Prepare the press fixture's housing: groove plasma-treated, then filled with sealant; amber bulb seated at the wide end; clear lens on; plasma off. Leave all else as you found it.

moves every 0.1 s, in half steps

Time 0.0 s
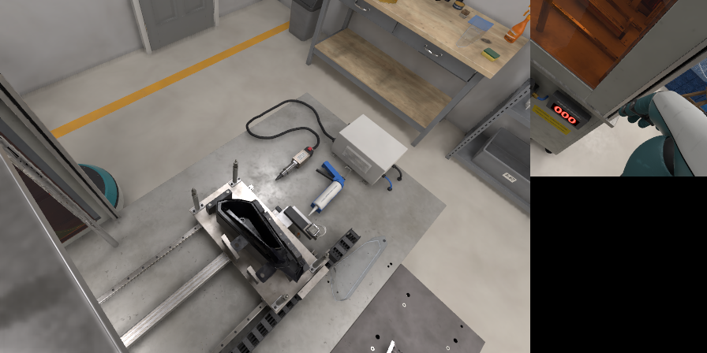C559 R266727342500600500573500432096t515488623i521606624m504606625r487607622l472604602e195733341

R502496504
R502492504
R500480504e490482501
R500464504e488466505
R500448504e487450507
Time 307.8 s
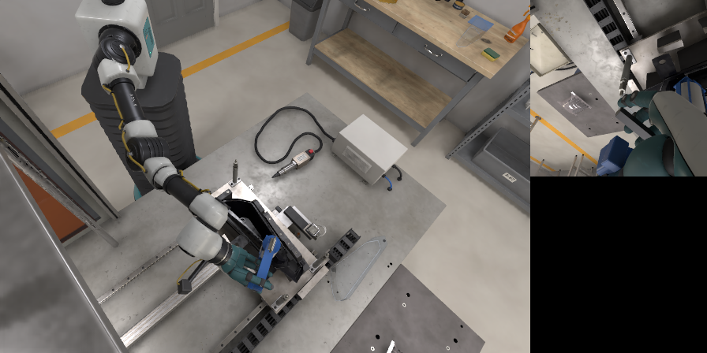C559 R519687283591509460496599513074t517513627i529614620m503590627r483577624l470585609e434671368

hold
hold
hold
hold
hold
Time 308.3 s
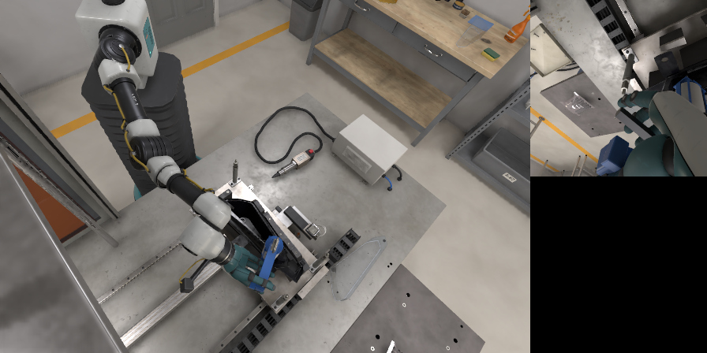C559 R520687282591508458497599513074t517513627i529614620m503590627r483577624l470585609e436671369

hold
Ri492495503m501494499l504496501
Ri492487505m500487499l506493501
Rt500514500i495487505m499490501l506491501
Ri501486504m499491500l506489501
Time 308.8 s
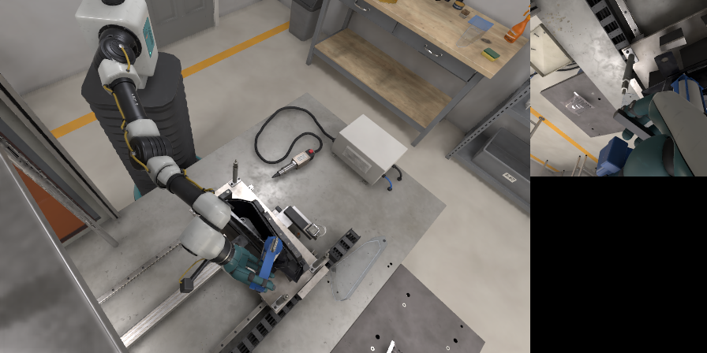C559 R520687282591508458496599513064t516512627i522602626m503579627r484576624l473585609e436671369

Ri504486504m500490500r500490499l505489501
Rt501516500i505486503m500490499l503489501
Ri504485502m501490499r500493499l501489501
Rt502517500i501485502m501489498r499494499l500489501
Ri499488501m501488497r499496499l499488501
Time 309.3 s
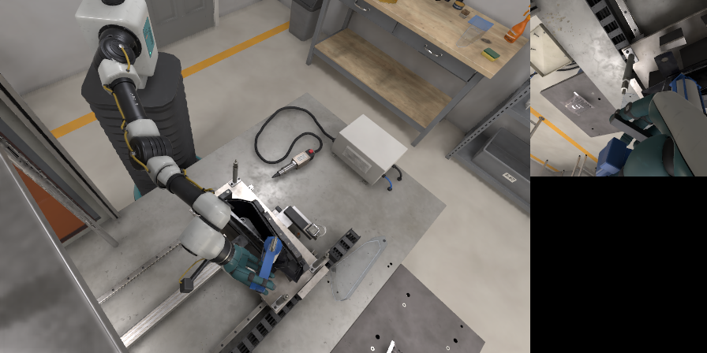C559 R520687282591508458497599513054t515510627i528588629m504570627r485573624l473582609e436671369

Rt503519500i499493501m500488496l498488501
hold
hold
Rl501501500
Ri500501500m500508500r499496500l502503499
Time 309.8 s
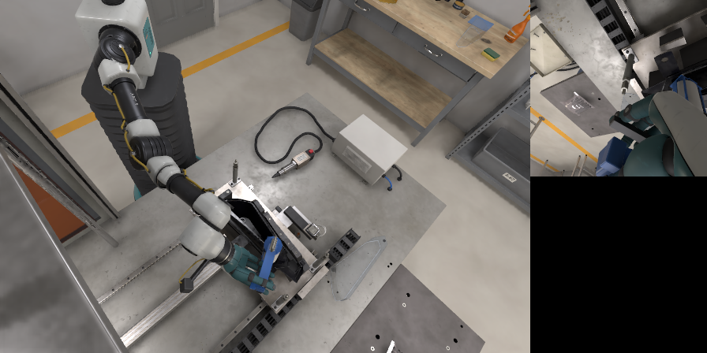C559 R520687282591508458497599513052t516510628i527587629m503567626r484572623l472581610e436671369

Ri502510498m500509501r499495500l503503499
Ri499513497m501509500r500492499l505500499
Rt503515500i494512497m502509500r500489499l505496500
Rt502514500i494512496m502508499r500487498l504491501
Rt500513500i494512495m501509499l503489501
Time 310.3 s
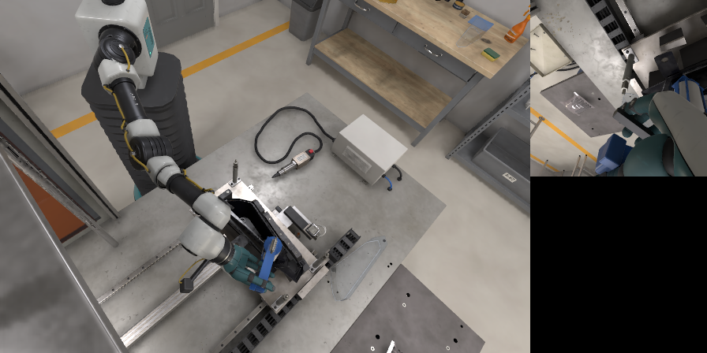C559 R520687282591508458497599513068t518513628i522608624m505583626r483577624l471586608e436671369

Rt498513500i501513494m499509499r501485498l501488501
Rt498514500i504507497m498508500l501488501
hold
hold
hold
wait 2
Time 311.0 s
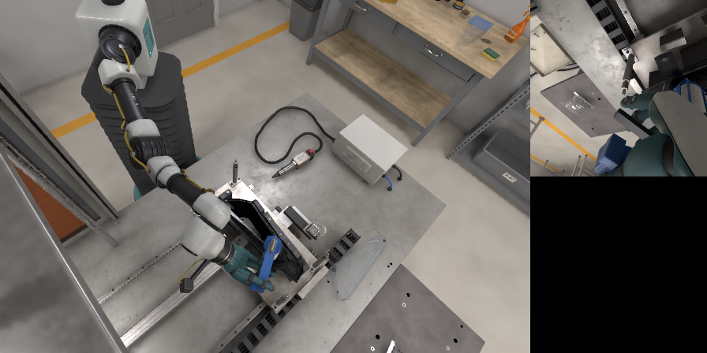C559 R520687282591508458497599513079t518511628i525617619m503592626r482576624l470583609e436671369

R491488509502506502500
R491482507501510506500
R493478507499512508500
R493478507501512506500
R493484509
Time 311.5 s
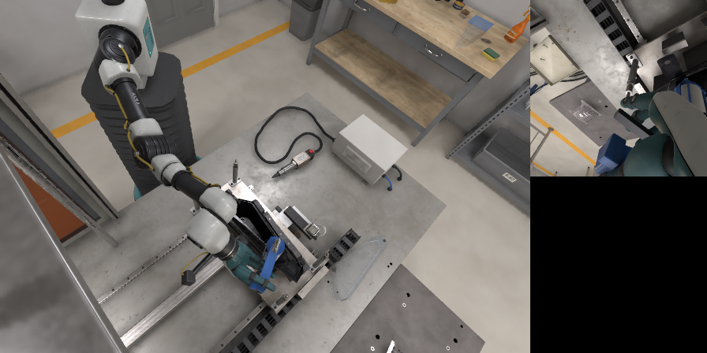C559 R520685282587512452492599510078t518511628i525617619m503592626r482576624l469583609e438671371

R491488507502504500500
hold
hold
hold
hold
Rt496502499i502498501m500498500l504497501
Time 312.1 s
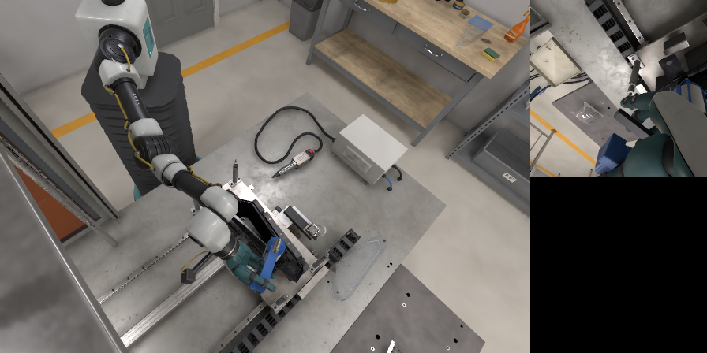C559 R520684282586512451492599509078t518511628i525617619m503592626r482576624l469583609e439672371

Rt496496498l506496501
Rl507495501
Rt502503499r501489499l507493501
Rt505506499r500493499l506492500
Rt505505499r499494499l504493500
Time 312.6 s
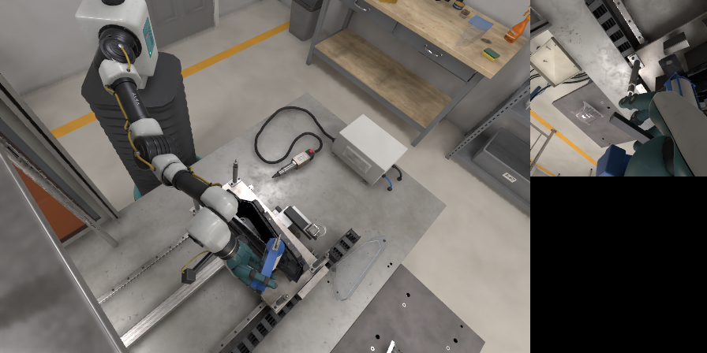C559 R520684282586512451492599509085t513503625i527615620m503591626r484572624l473582610e439672371

Rt504505499r499495499l501495500
hold
hold
hold
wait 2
Rt504518501l501501500
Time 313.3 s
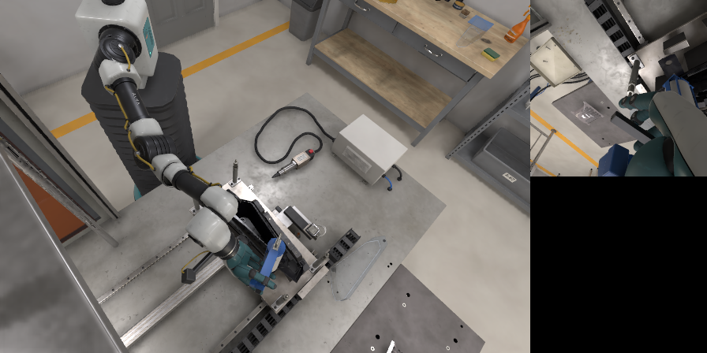C559 R520684282586512451492599510083t515505624i527615620m503591626r484572624l472581609e439672371

Rt504520501
Rt504517501
Rt501509500r501489498l503495500
Rt499506500r501487498l503492501
Rl504490501
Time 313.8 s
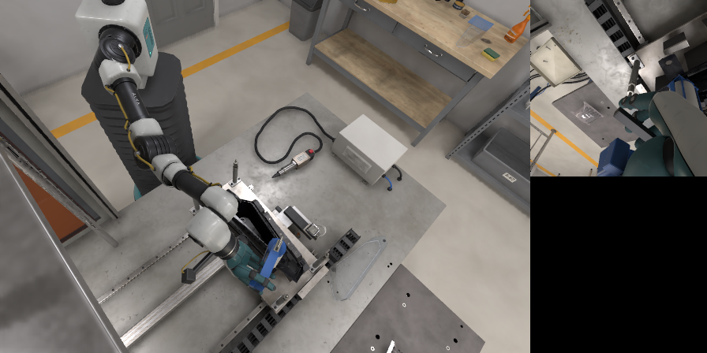C559 R520684282586512451492599510077t517511625i527615620m503591626r483576624l471584609e439672371

Rt499508500l504489501
hold
hold
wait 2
R490502503512504497500
R488510499518506496500
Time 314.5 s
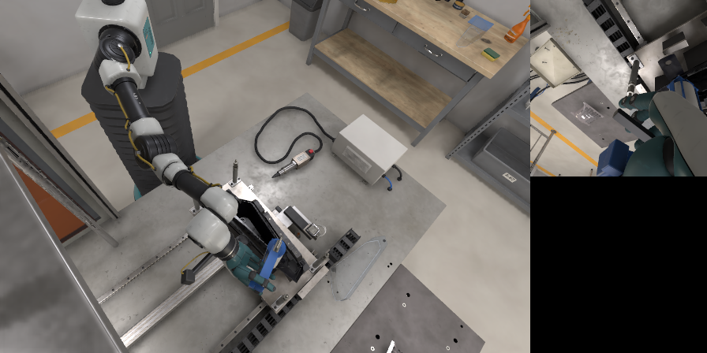C559 R520685281586513450492599512078t517510625i527615620m503591626r483574624l471582609e439671371

R486516499525508494500
R486516503523508494500
R487508509516506495500
hold
R489492515
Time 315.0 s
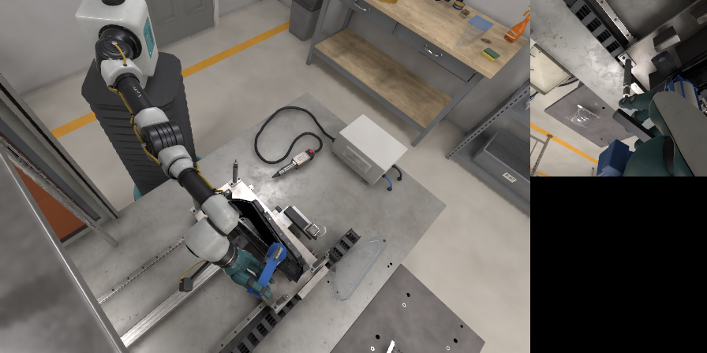C559 R520689279584516448496597522078t517510625i527615620m503591626r483574624l471582609e446661373

hold
hold
R491492515506500499500i494490504m501488500l502498500
R491492515i494487505m500491501l502497500e492512497
Ri497487505m499491501l503496501e490516495
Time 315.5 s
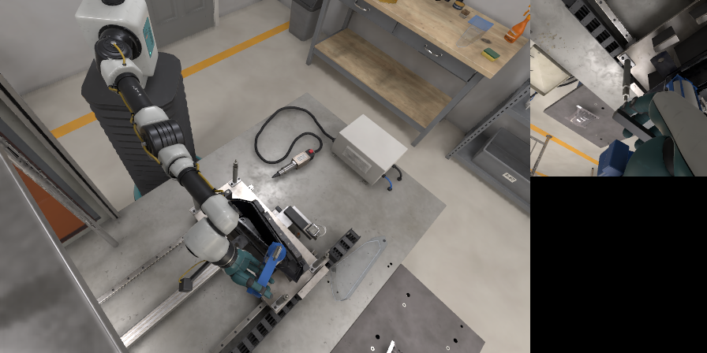C559 R519689279584516448496597523070t516510625i523606624m504582626r483575624l471584609e446659373

Ri502486504m499491501l504493501e488524495
Ri502486503m500491500l504492501e488526495
Rt501510500i502486502m501490499l504489501e488526495
Rt502511500i502486502m501490499e488526495
Rt502512500i501486501m501490498r500492499l504490500e488526495
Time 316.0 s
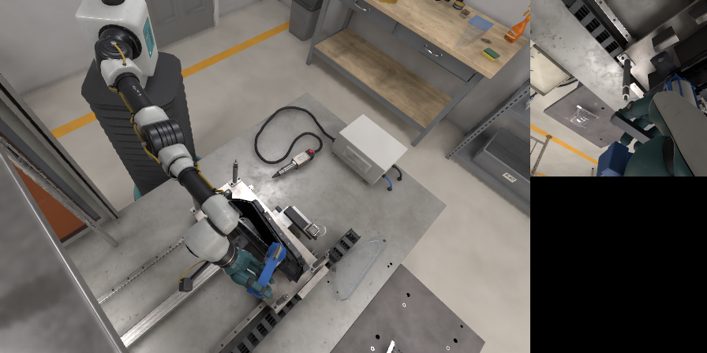C559 R519689279584516448496597523057t516507625i526588628m504570627r484571624l472581610e446659373

Ri500486500m500489498r499495499l503492500e488526495
Rt502514500i499489500m500489497e488526495
Re488526495
Rm501490497r499496499l500503500e488526495
Rm501490497r499495500l500505499e488526495
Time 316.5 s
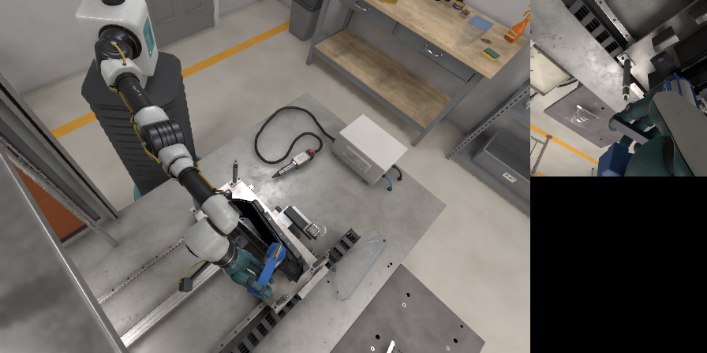C559 R519689279584516448496597523051t515507625i525580629m504566626r483570623l471581609e446659373

Ri500507500m500508500r499494500l500506499e488526495
Rt504514500i500514499e488526495
Rt505513500i499514498m499507499r500491499l503500500e488526495
Rt504511500i498514497m499508499r501488498l505495501e488526495
Rt502509500i499512496m499508499l506491501e488526495
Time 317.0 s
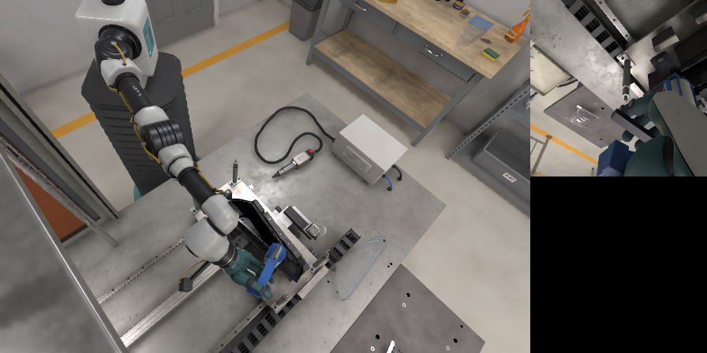C559 R519689279584516448496597523066t517509625i525601626m503578626r482575625l470585609e446659373

Rt500509500i501507498m499510500l507489501e488526495
Rt499510500i502501500m500508501l506489501e488526495
Re488526495
Re488526495
Re488526495
Re488526495
Re488526495
Re488526495
R491492515e488528495
R498488526502498502500
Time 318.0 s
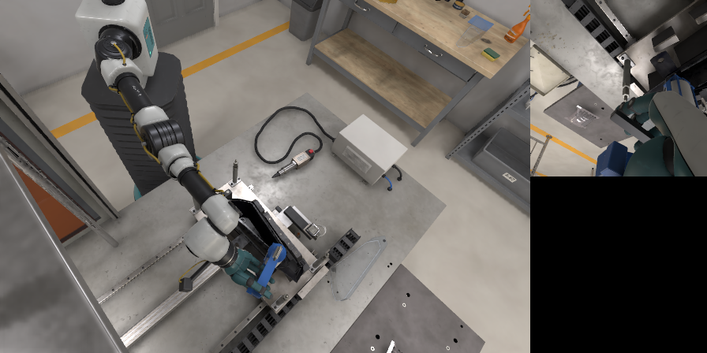C559 R519689279584516448496597523074t517507625i526604625m503587626r483573625l471582610e446659373

R505484535501496506500
R505486535
R498488524
Ri501497501m500498500l501500499
hold
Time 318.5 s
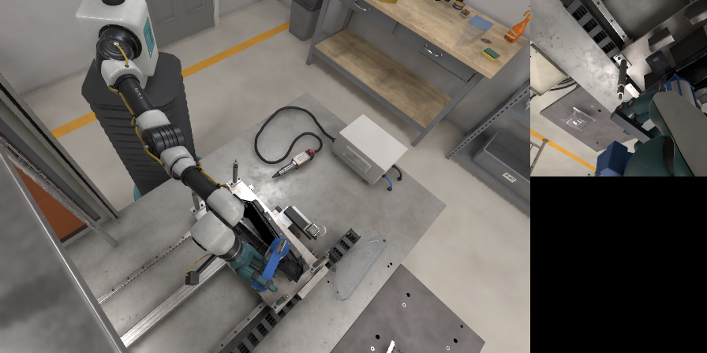C559 R522688282584518449492597522073t517507625i527603625m503587626r482573625l470582609e446664374

Ri500498501
Rt501510500l502497500
Ri494506498m501493499l504494501
Ri495500500m501490500l505495501
Ri497486503m500491501l506497501
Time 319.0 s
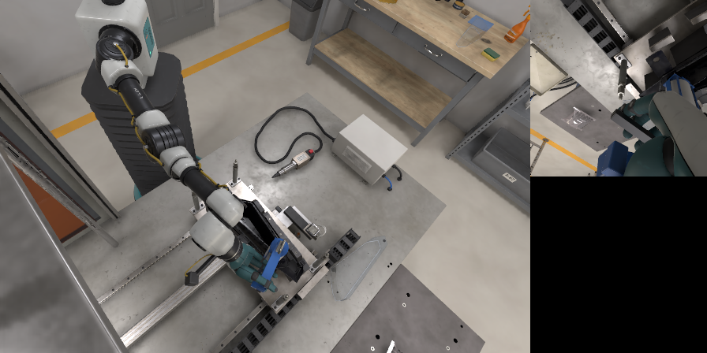C559 R522688282584518449492597522069t516508625i523604625m504580626r482574625l470583609e446664374

Ri502486503m500492500l506497501
Ri502486502m500491499l506496501
Rt502511500i502486501m500490499l506493501
Ri502486501m500491500l505492500
Rt502513500i501486500m500491499r500491498l503494500
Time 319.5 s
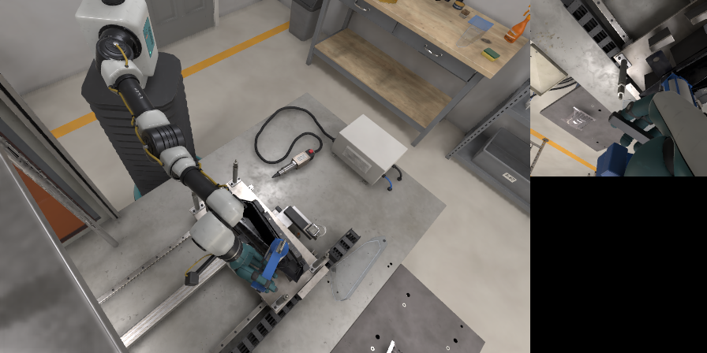C559 R522688282584518450492597522056t516506625i525585628m503570626r483571625l471582610e446664374

Ri499486499m500490498r499493499l502497500
hold
hold
hold
Ri501508500m500508500l502502499
Ri500505500m500509500l502503499
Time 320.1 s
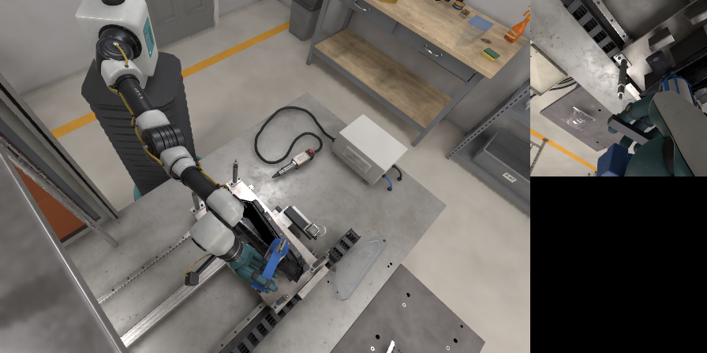C559 R522688282584518450492597522052t515506625i525578628m503567627r483570625l471581609e446664374

Ri501514499m500509500l503503499
Rt502511500i501514498m500510500r501490498l504500500
Rt502510500i502514498m500510500r501488498l504497500
Rt501508500i502507499m500509500l505494501
Ri501500500l506492501
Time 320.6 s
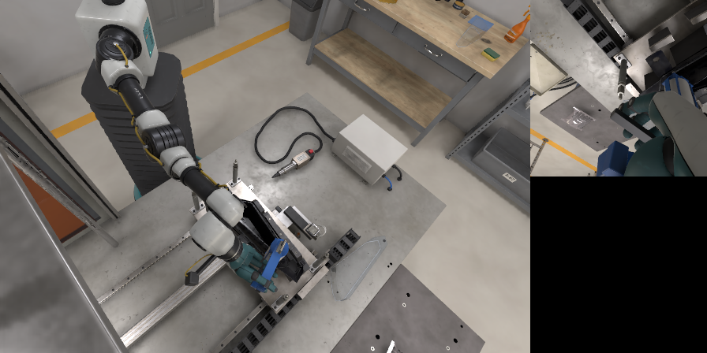C559 R522688282584518450492597522067t516508625i527599626m503582627r482575625l470584609e446664374

Rt500509500i500498501
hold
hold
hold
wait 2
R497490514502500498500
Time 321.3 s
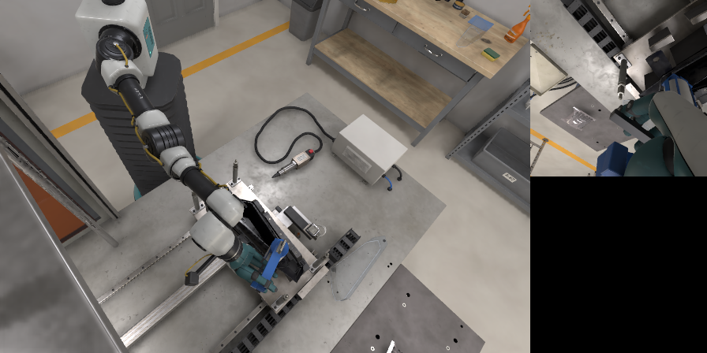C559 R522688282584518450492597522070t516507625i527598627m503586627r482573625l471582609e446664374

R503486514500502498500
R503486514
hold
hold
hold
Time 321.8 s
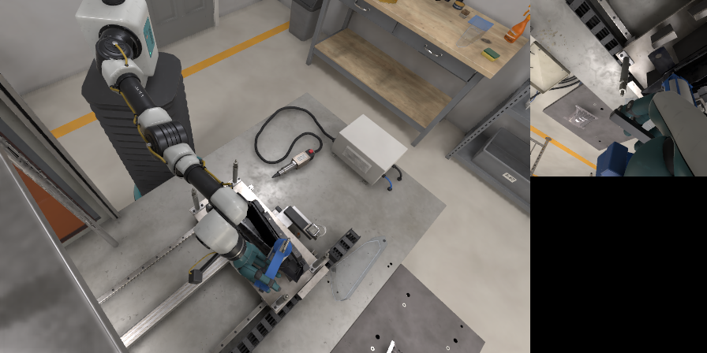C559 R524687282584517449492598520070t516507625i527598627m503586627r482573625l471582609e448662375

Ri495505498m501488499l502499500
R489492513i495504499m500493502l501498500
Rm500491500l501496500
Rm500490499l503494500
Rm500489498l504494500
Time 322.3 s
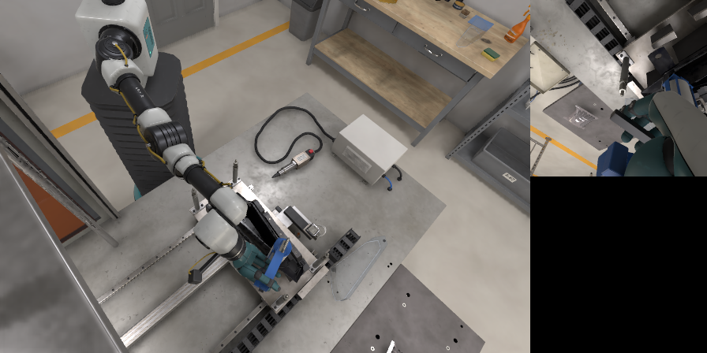C559 R523687282584517449492598520066t516507625i522602626m503576627r482573625l469582609e447663375

Rm500490499l506493501
Rm500490499l507495501
Rm500490498l507496501
hold
hold
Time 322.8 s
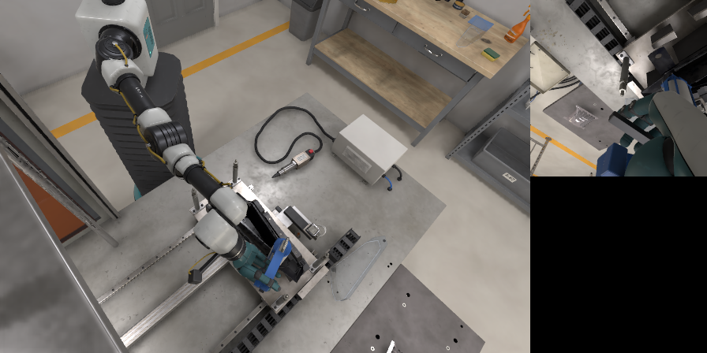C559 R523687282584517449492598520065t515506624i522602626m503569627r482571625l471581610e447663375

Rl502500499
Ri499505498m501495498l500502499
Ri500498500m501491498l499503499
Ri501486503m501490499l500501499
Ri503486503l503498500
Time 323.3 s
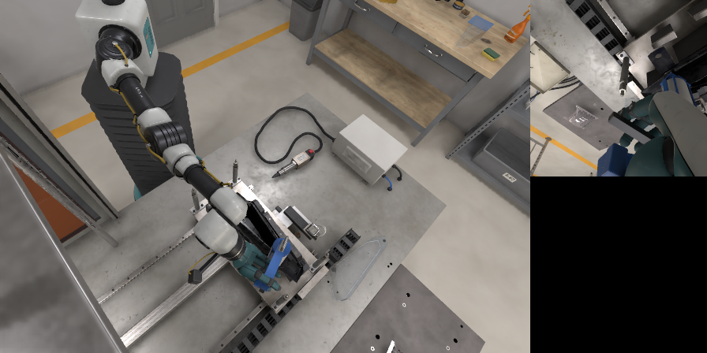C559 R523687282584517449492598520061t514506624i522595627m504569627r482572625l468583609e447663375

Rt503511500i502486502l506496500
Rt505512500i502486501m500493498l507496501
Ri501486501l507497501
Rt506514501i500486500m500496499r500494499l505499501
Ri498488500
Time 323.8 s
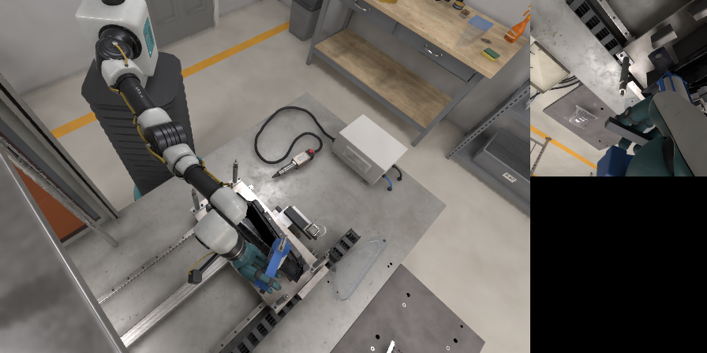C559 R523687282584517449492598520054t513504624i525581629m504564627r483568624l471581609e447663375

hold
hold
hold
hold
Ri500505500m500508501l501500499
Rm500508500l500501499
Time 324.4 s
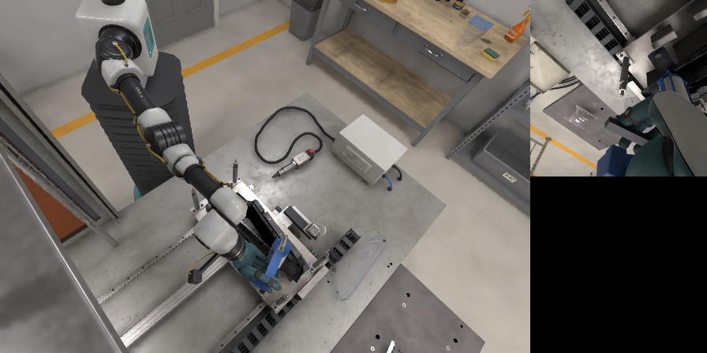C559 R523687282584517449492598520057t514505624i525584629m504568628r483570625l470583609e447663375

Ri500512499m501506499l499501499
Rt504512501i497512498m501506499r500491498l501498500
Ri495512497m500508499r501490498l503496500
Rt502509500i494512496m499509499r501488498l506493501
Rt500509500i497511496m499509500r502488498l507494501
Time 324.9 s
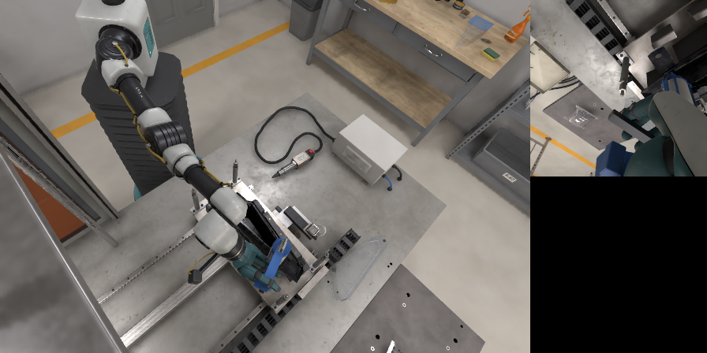C559 R523687282584517449492598520069t517506625i519600626m504580626r482573625l470582609e447663375

Ri502511496l507496501
hold
hold
hold
R486478517502498502500
R482466522501496508500
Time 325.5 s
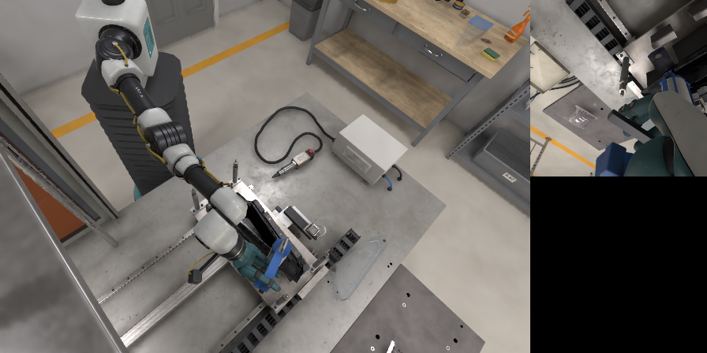C559 R523687283584518449492598520074t516506625i522606624m504584627r483573625l471583609e447663375

R476454524499494514500
R474454526501494516500
R474452524501494516500
R476456524501496514500
R480468520
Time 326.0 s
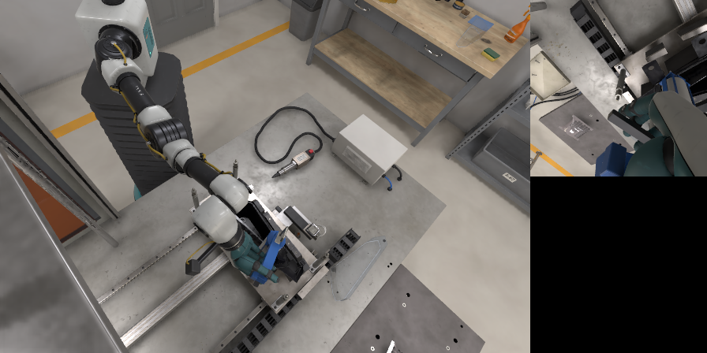C559 R520677286584527452478596516074t516506625i522606624m504584627r483573625l471583609e448660375

R485482515504498504500
hold
R491494509
hold
Ri500503499m500488499l501497500
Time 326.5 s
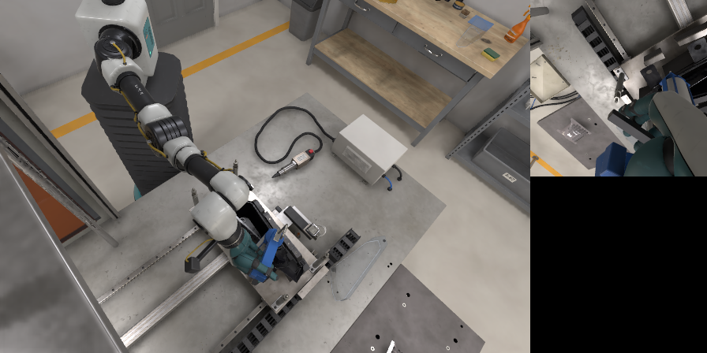C559 R519676286583529453476596516074t516506625i522606624m504584627r483572625l471583609e449658375

Ri500496501l500497500
Rm500490499l499497500
Ri500492502l501496500
Ri500491502m500498499l504495500
Ri500491501m501497499l507494500
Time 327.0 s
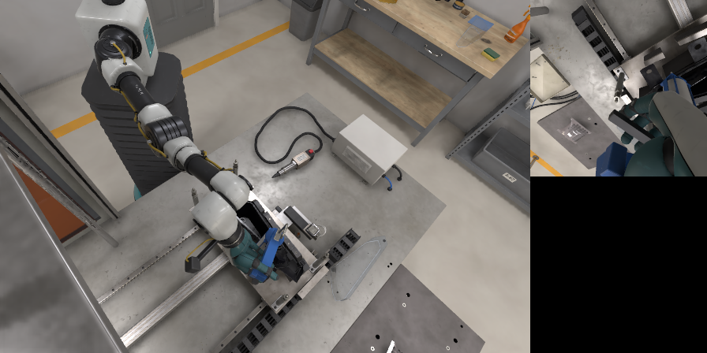C559 R519676286583529453476596516065t516506625i522599626m504573626r482572625l469582609e449658375

Rm501496499l507494501
hold
hold
hold
hold
Rt499500500i499499499m499500500r505489497l502502500
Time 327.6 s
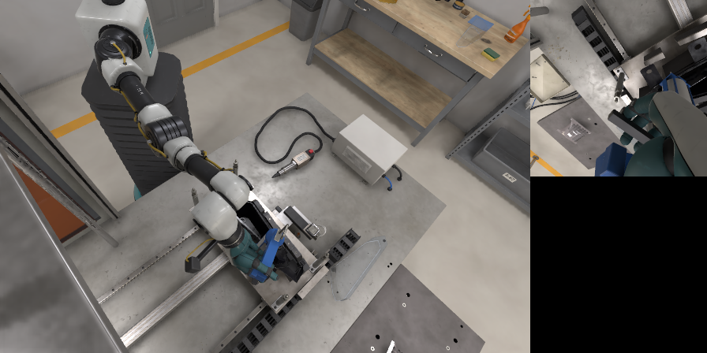C559 R519676286583529453476596516061t516505625i522592626m505571625r483571625l471581610e449658375

Ri499493499
Ri500492499r504490497
Rt500502500i500490499r501492497l500501500
Rt501504500i500501500r501501498
Rt501517500i500497500m500497499r501502498l500499500
